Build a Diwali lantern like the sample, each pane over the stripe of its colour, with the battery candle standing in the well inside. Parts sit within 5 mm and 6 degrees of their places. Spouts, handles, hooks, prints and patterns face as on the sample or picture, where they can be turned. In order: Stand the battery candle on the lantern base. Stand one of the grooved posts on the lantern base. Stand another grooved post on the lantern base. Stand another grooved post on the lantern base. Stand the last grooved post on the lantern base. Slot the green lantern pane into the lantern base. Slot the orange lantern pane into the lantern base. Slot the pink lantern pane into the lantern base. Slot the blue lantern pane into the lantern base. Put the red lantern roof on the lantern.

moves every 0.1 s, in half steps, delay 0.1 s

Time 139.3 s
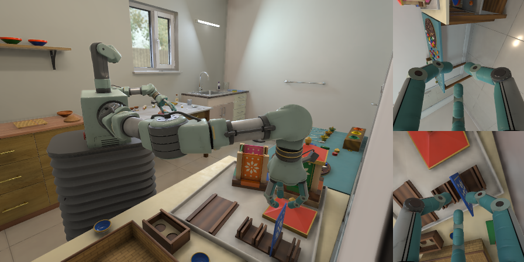C517 R564584370511598517488519403028t500478646i519511647m481511646e488536363 L460572611571557459433573485032t500519646i517490646m471483646e351543616

hold
hold
hold
R496514502500498500500t500505500i495497499m504498500
R496530502
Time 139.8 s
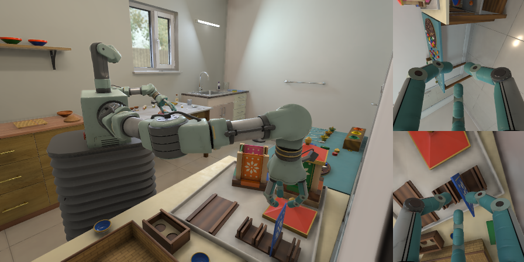C517 R564584371511598518488519403028t500479646i519511647m481511646e488536363 L460572611571557459433573485032t500519646i517490646m471483646e351543616

R497544499i495498500
R497546499502498499500t500505500i496498500m504498500
R499544498t500505500i496498500m504498500
R499538498i496497500m504498500
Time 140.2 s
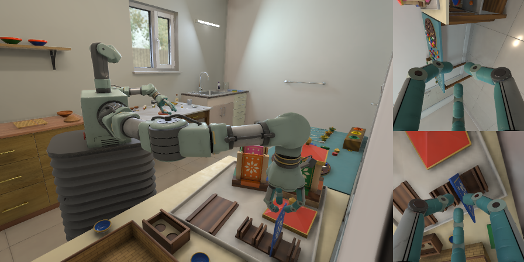C517 R564591371511598518489519402016t500485646i513508647m485508646e487538363 L460572611571557459433573485032t500519646i517490646m471483646e351543616

R497524499t500505500i496498500m504498500
R497512499t500505500i496498500m504498500
Rt500501500i499500500m504497500
Rt500498500m504497500
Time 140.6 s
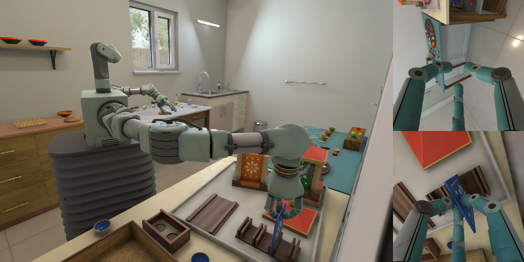C517 R564595371511598518489520403007t500490647i511506647m490506647e487539363 L460572611571557459433573485032t500519646i517490646m471483646e351543616

Ri500500499m505497500
Rm505498500
Rt500505497i493496496m506497496
Rt500516491i480488487m518491486
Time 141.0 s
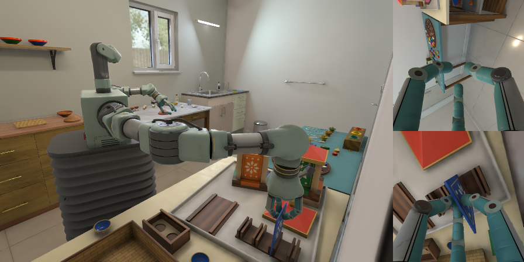C517 R564595371511598518489519403006t500488647i512507647m493503647e487539363 L460572611571557459433573485032t500519646i517490646m471483646e351543616

Rt500524485i470483476m527485475
Rt500524484i468482473m529485473
R497482499
R497458499
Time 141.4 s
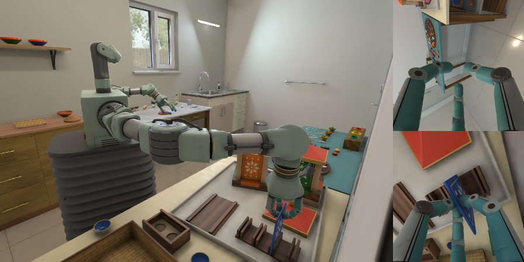C517 R564595371511598518489519403000t500493644i509505646m495502645e487539363 L460572611571557459433573485032t500519646i517490646m471483646e351543616

R498424505
R501392517500498500500
R505382543500496500500
R513392579500492500500
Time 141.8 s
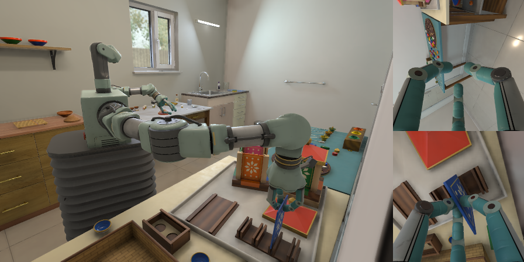C517 R564584372511598518489520403000t500493644i509505645m495502645e488535364 L460572611571557459433573485032t500519646i517490646m471483646e351543616

R518414612498488501500
R523432633497486499500e543454551
R525444643499484498500e546452559
R526448645499484498500
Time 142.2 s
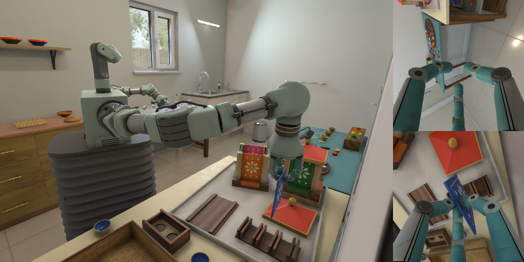C517 R567571389510598518495519402000t500493644i509505645m495502645e494528371 L460572611571557459433573485032t500519646i517490646m471483646e351543616

R524448646500484500500
R524448646500484500500
R524450646502484499500
R526450645501484497500
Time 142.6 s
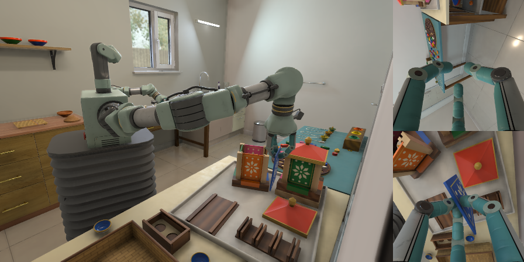C517 R572563412508598519504518402000t500493644i509505645m495502645e502521383 L460572611571557459433573485032t500519646i517490646m471483646e350543616

R525450643501484497500
R525450643499484498500
R523450644499484498500
R524450646499484498500
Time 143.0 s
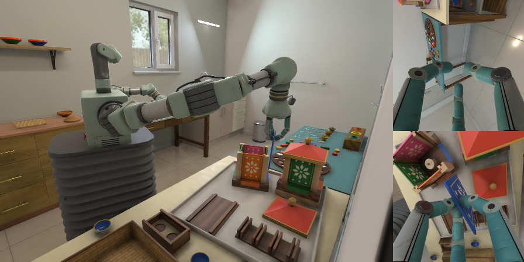C517 R576555435507598519513518403000t500493644i509505645m495502645e509515401 L460572611571557459433573485032t500519646i517490646m471483646e350543616

R524458640499486498500
R522472632501486497500
R517496603499488498500
R509522568
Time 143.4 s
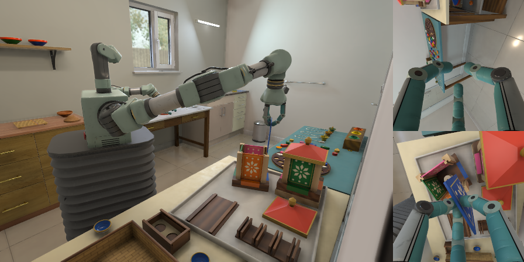C517 R581549457507598519521518404000t500493644i509505645m495502645e514511423 L460572611571557458433573485032t500519646i517490646m471483646e350543616

R503532533
R499526509
R499512498502500499500
hold
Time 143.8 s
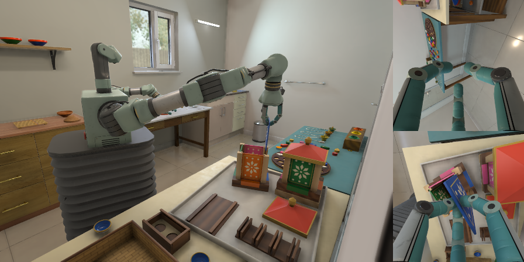C517 R582554464506598519523517404000t500493644i509505645m495502645e515514426 L460572611571557458433573485032t500519646i517490646m471483646e350543616

hold
hold
hold
hold
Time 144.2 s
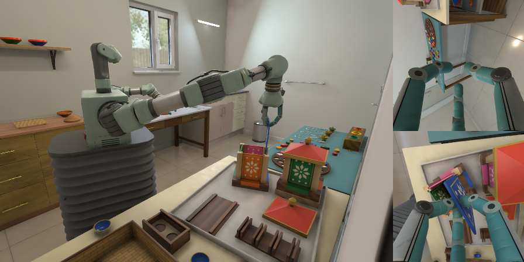C517 R582554464506598520523518404000t500493644i509505645m495502645e515514426 L460572611571557458433573485032t500519646i517490646m471483646e350543616

R495500493
hold
hold
hold
hold
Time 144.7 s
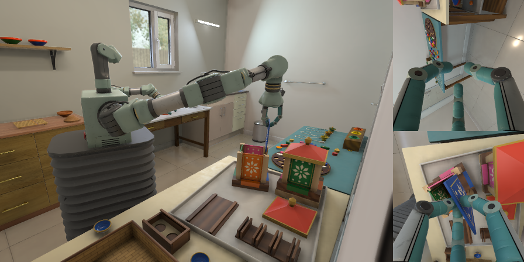C517 R582554463506598520523518404000t500493644i509505645m495502645e515514425 L460572611571557458433573485032t500519646i517490646m471483646e350543616

R497504497499498498500
R498512496
R498516496499496498500
R498516496
R497512499
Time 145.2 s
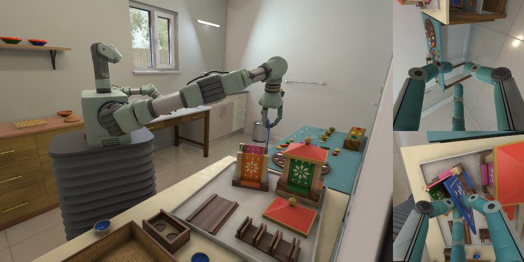C517 R582556463507598519525517405000t500493644i509505645m495502645e515515423 L460572611571557458433573485032t500519646i517490646m471483646e350543616

R497512499
R497514497
R497516497
R497512497
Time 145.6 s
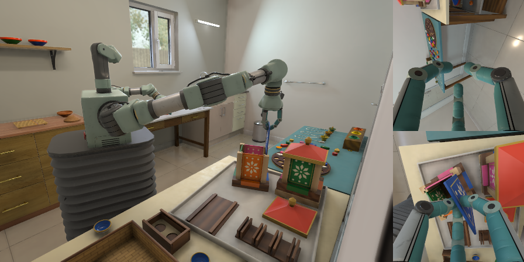C517 R582558463507598519525517405000t500493644i509505645m495502645e515516422 L460572611571557458433573485032t500519646i517490646m471483646e350543616

hold
hold
hold
R497520497
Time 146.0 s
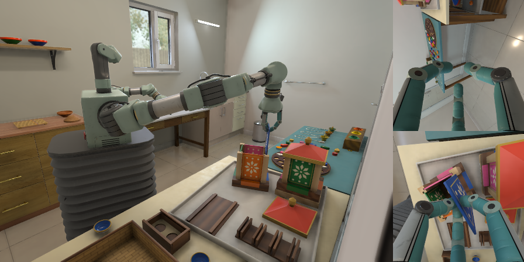C517 R582560463507598519525517405000t500493644i509505645m495502645e515517422 L460572611571557458433573485032t500519646i517490646m471483646e350543616

R497544497
R497570497
R497584499500502500500
R497590499
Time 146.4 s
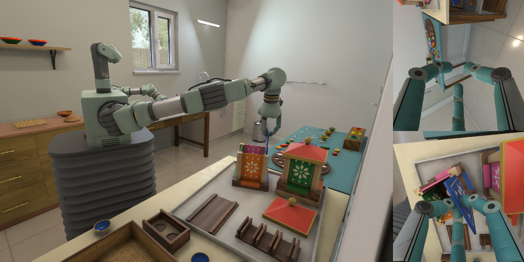C517 R582568463507598519525517405000t500493644i509505645m495502645e516521418 L460572611571557458433573485032t500519646i517490646m471483646e350543616

R496592500
R495586498
R496578500
R497564499
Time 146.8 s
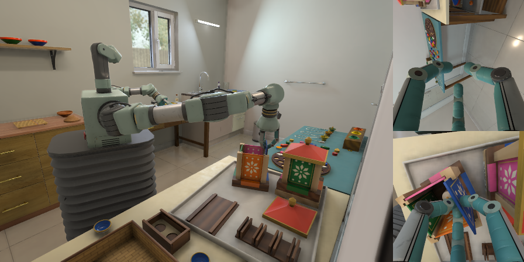C517 R582583463507598519524517404000t500493644i509505645m495502645e517529415 L460572611571557458433573485032t500519646i517490646m471483646e350543616

R497548499
R497528499
hold
hold
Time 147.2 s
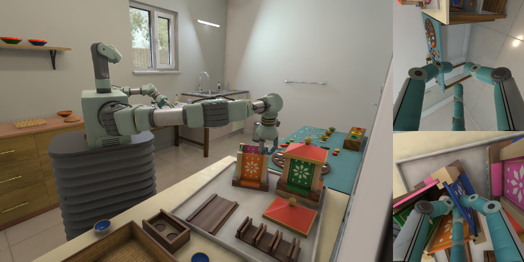C517 R582589463507598519524517404000t500493644i509505645m495502645e518533414 L460572611571557458433573485032t500519646i517490646m471483646e350543616

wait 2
R497500497498500501500t500512493i483490489m516492489
Rt500501500i499500500m501500500
Rt500499500i501501500m499501500
Rt500497500i502501500m498501500
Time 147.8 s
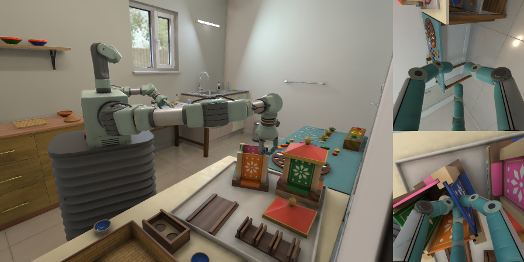C517 R582589463507598518524516404003t500491645i511506647m494503646e518532414 L460572611571557458433573485032t500519646i517490646m471483646e350543616

Rt500497499i502501499m497501499
Rt500492500i506504499m491505500
Rt500490501i509505500m488508501
R497498499t500491502i506504501
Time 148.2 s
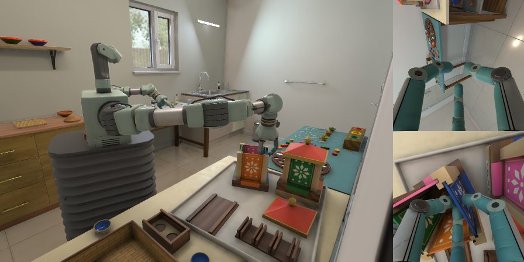C517 R582589463507598518524516404017t500484645i516509646m487506645e518533414 L460572611571557458433573485032t500519646i517490646m471483646e350543616

hold
Rt500497501m498502501
hold
hold
hold
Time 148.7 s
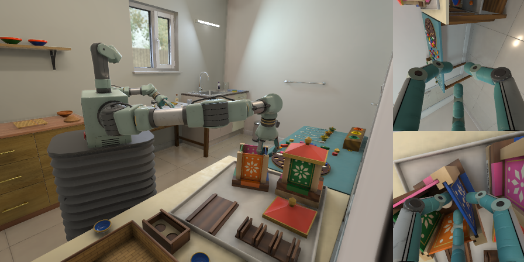C517 R582589463507598518524516404028t500478647i519511647m481511647e518533415 L460572611571557458433573485032t500519646i517490646m471483646e350543616

hold
R499484498
R499460498
R497426499
R497392497
R497372488498498496500
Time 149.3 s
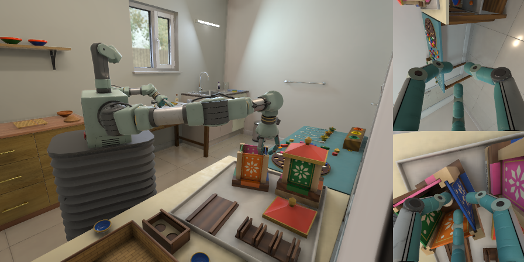C517 R582583464507598518524516404028t500478647i519511647m481511647e517528416 L460572611571557458433573485032t500519646i517490646m471483646e350543616

R498366470493496494500
R503396440487490490500
R508452406479484487500
R513510380475480482500
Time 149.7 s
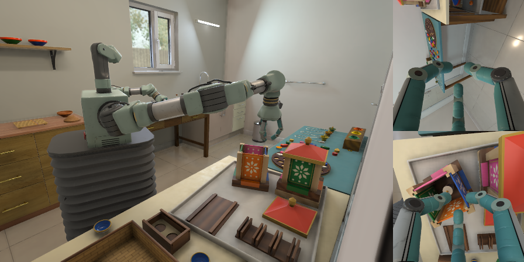C517 R582564459510598515528511405028t500478647i519511647m481511647e515518416 L460572611571557458433573485032t500519646i517490646m471483646e350543616

R517552369473478481500
R517574369472478479500
R516582372472476479500
R513584375473478481500
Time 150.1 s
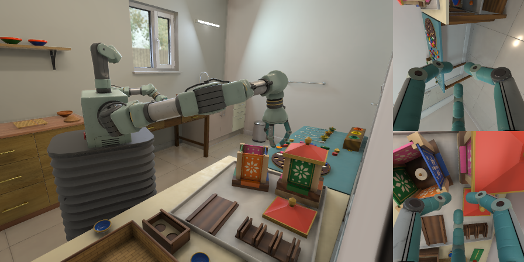C517 R585571438519598502539494408028t500478647i519511647m481511647e512522402 L460572611571557458433573485032t500519646i517490646m471483646e350543616

R513584375473478481500
R512582378473478481500
R513582382474478480500
R510576398478482483500
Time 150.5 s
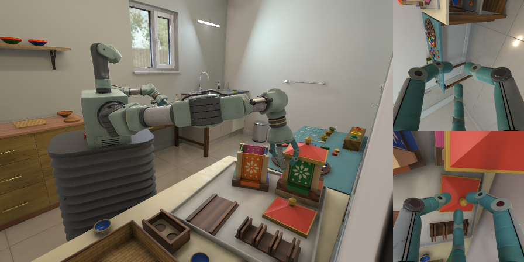C517 R588585419530595490548476416028t500478647i519511647m481511647e508529389 L460572611571557458433573485032t500519646i517490646m471483646e350543616

R507564423484486487500
R504546453
R501526476494496496500
hold
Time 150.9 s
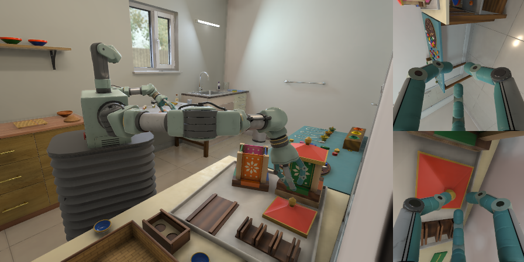C517 R590595406537592484553466422028t500478647i519511647m481511647e505534384 L460572611571557459433573485032t500519646i517490646m471483646e350543616

hold
hold
hold
hold
R498496501
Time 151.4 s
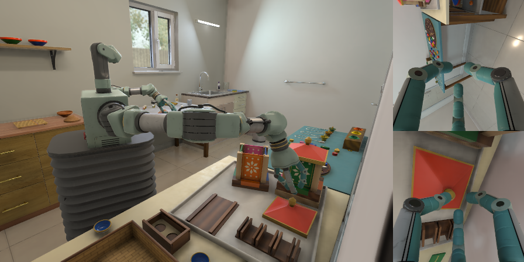C517 R590596406537591484553464423028t500478647i519511647m481511647e505534384 L460572611571557458433573485032t500519646i517490646m471483646e350543616

R499496503
hold
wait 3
Rt500501500i499499500m491506500
hold
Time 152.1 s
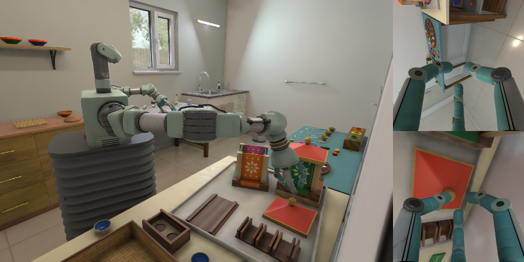C517 R590596406537591484553465423028t500478647i519511647m481511647e505534384 L460572611571557459433573485032t500519646i517490646m471483646e350543616

Rm491505500
hold
hold
hold
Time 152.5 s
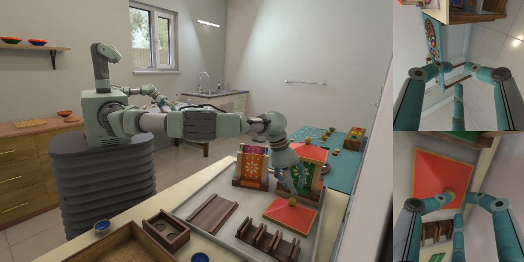C517 R590596406537591484553465423034t500479647i518510647m471517647e505534384 L460572611571557459433573485032t500519646i517490646m471483646e350543616

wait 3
R499516498
R499534498
R499550498501502502500
R497552499
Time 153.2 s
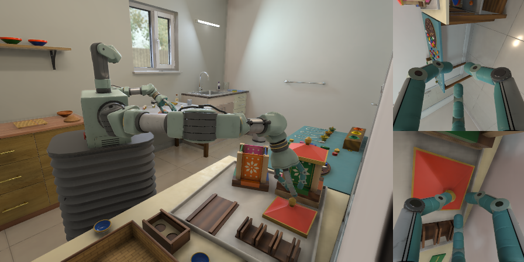C517 R590599406537591483553465423034t500479647i518510647m471517647e506536384 L460572611571557459433573485032t500519646i517490646m471483646e350543616

R497548499
R497542499502500499500
R497528499
hold
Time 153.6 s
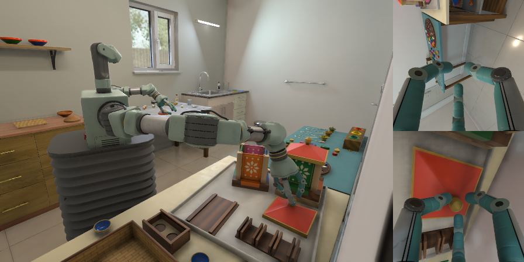C517 R590607406537592484552465422034t500479647i518510647m471517647e506539385 L460572611571557459433573485032t500519646i517490646m471483646e350543616

R497504499
hold
hold
hold
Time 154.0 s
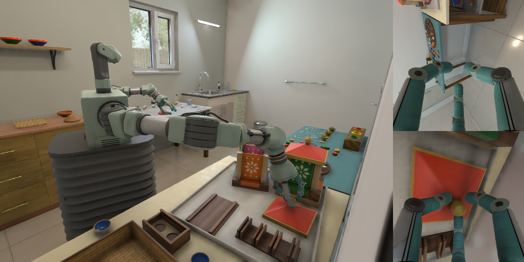C517 R590609406537592484552465422034t500479647i518510647m471517647e506540385 L460572611571557459433573485032t500519646i517490646m471483646e350543616

Rt500509500i492495500m509495500
hold
Rt500508500i493496500
Rm506496499
Rt500504499i497499499m508495498
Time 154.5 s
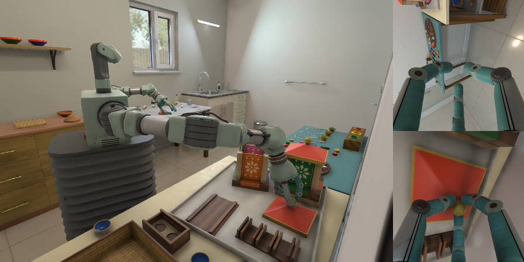C517 R590609406537592484552465422019t500487647i512507647m478513648e506540385 L460572611571557459433573485032t500519646i517490646m471483646e350543616

Rt500505499i496498499m511493497
Rt500507498i494498498m513492495
Rt500507497i492497497m514491494
Rt500508496i491497495m514490493
Rt500508495i489496494
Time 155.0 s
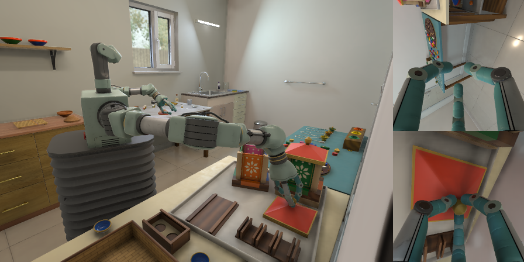C517 R590609406537592484552465422018t500488647i512506648m479513648e506540385 L460572611571557459433573485032t500519646i517490646m471483646e350543616

hold
hold
Rt500501500i499500500m502498499
Ri498500499m503497497
R497484499t500502500i497500499m505496496
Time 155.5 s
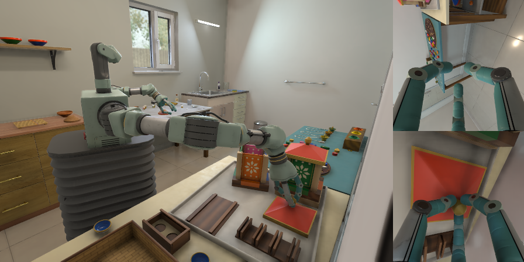C517 R590609406537592484552465422019t500487647i512506647m478513648e506540385 L460572611571557458433573485032t500519646i517490646m471483646e350543616

R497460499t500504499i495500498m507495496
R497426499t500505498i493499497m510493495
R497390499t500506497i492499497m512493496
R496366500
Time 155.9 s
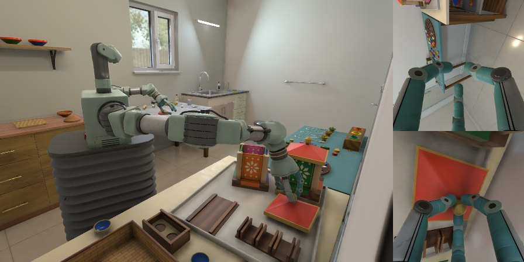C517 R590600406537592484552465422018t500488647i511506647m478512646e506536384 L461572611571557459433573485032t500519646i517490646m471483646e350543616

R494350502
R483348511500498500500
R469354524500494500500
R444370543500490500500
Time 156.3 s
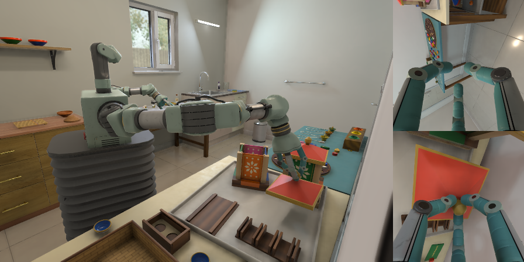C517 R588577408537592485553466423018t500488647i511507647m478512647e504526384 L460572611571557459433573485032t500519646i517490646m471483646e350543616

R421394561498486501500
R404420577498482501500
R397442591500480500500
R402458604500478500500
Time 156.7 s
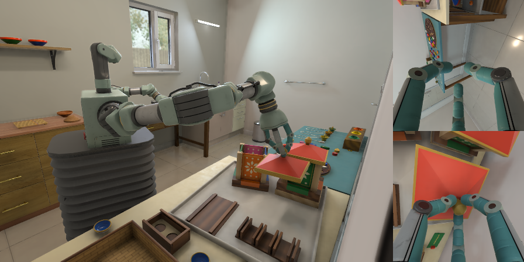C517 R575563419539591488560465428018t500488647i511507647m478512647e500520381 L460572611571557458433573485032t500519646i517490646m471483646e350543616

R417464617500476500500
R439468629500476500500
R465468640500474500500
R491470645501476502500
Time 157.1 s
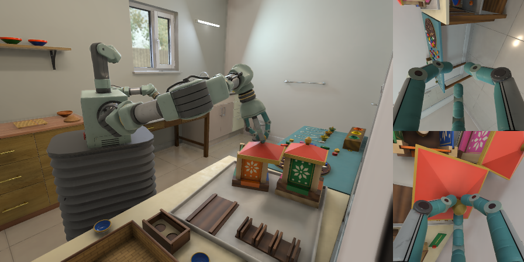C517 R565558438540591493568465436018t500488647i511507647m478512647e501515385 L460572611571557459433573485032t500519646i517490646m471483646e351543616

R511470647501476502500
R520490637503478501500
R522522621502480499500
R515550589
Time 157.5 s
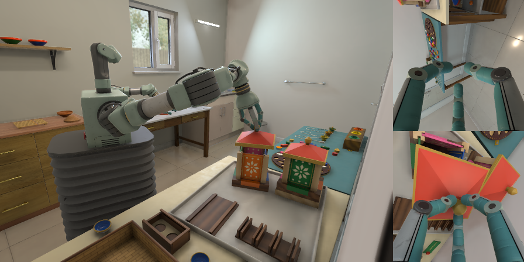C517 R567555461540592498576465445018t500488647i511507647m478512647e508511402 L460572612571557458433573485032t500519646i517490646m471483646e350543616

R509562553502492499500
R503552523502496499500
hold
R499512498
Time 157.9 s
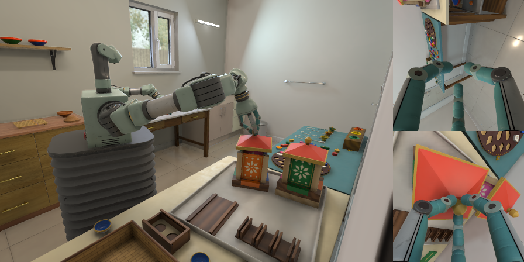C517 R569565468540591499578465448018t500488647i511507647m478512647e511515406 L460572611571557458433573485032t500519646i517490646m471483646e350543616

hold
hold
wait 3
R498498496
R498498496
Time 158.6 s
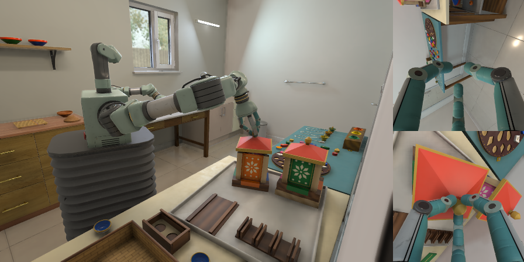C517 R569565468541591500578465448018t500488647i511507647m478512647e511515406 L460572611571557458433573485032t500519646i517490646m471483646e350543616

hold
R498498496
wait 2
R498502496499498503500
R498508496498496505500
R498512496497494508500
R499516498498494510500
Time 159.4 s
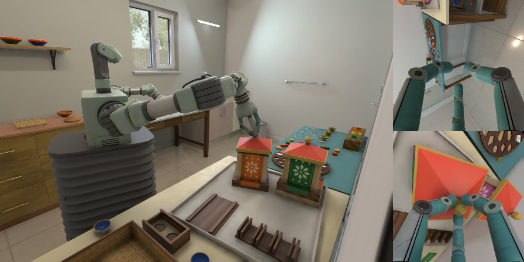C517 R569566468539592500579466449018t500488647i511507647m478512647e512516406 L460572611571557458433573485032t500519646i517490646m471483646e350543616

R499516498
R499518498
R499518498
R497516497500498500500
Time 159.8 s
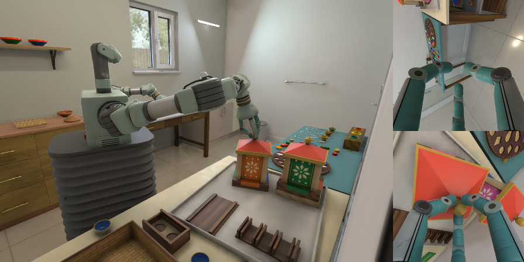C517 R569569468536593499581469451018t500488647i511507647m478512647e512517407 L460572611571557458433573485032t500519646i517490646m471483646e350543616

R498512496
hold
hold
Rt500501499i498498499m504498499
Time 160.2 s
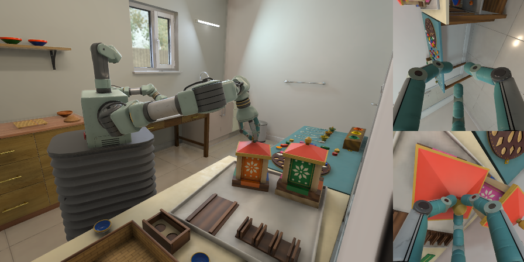C517 R569571468536593500582468452018t500488647i511507647m478512647e512518406 L460572611571557458433573485032t500519646i517490646m471483646e350543616

Ri497498498m506497498
Ri496497498m508497498
Rt500490499i506504499m494504500
Rt500492497i507505499m491505499
Rt500491497i506506499m492505499
Rt500495500i505504500m493504499
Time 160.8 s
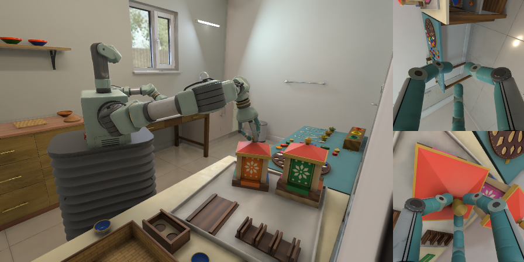C517 R569571468536593500582469452033t500479644i517510646m472516646e512518406 L460572611571557458433573485032t500519646i517490646m471483646e350543616

Rt500499502i501501501m498501500
Rm500500501
Rt500502501
hold
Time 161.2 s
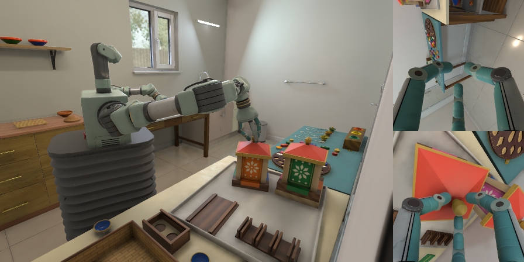C517 R569571468536593500582469452036t500479646i518511647m470517647e512518406 L460572611571557458433573485032t500519646i517490646m471483646e350543616

Rm501499500
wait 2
R497474499
R495450498
R481426495
R459418489
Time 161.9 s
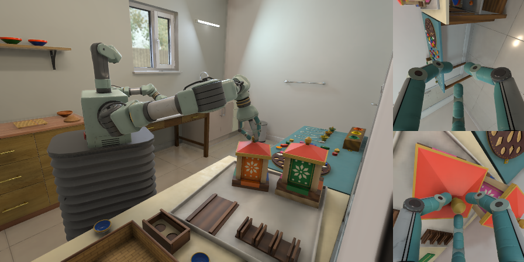C517 R569567468536593500582469452035t500479646i518511647m470517647e511515407 L460572611571557458433573485032t500519646i517490646m471483646e350543616

R422430480
R393448471
R370466463
R360476461
